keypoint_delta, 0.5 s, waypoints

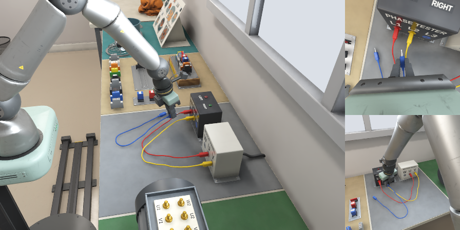R 0 671 910, 22 97 14, 53 0 -85, 12. Base. Camera 753, 0 60 80, 100 0 0

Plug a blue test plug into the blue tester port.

R536510472520500472494500487 B500500500
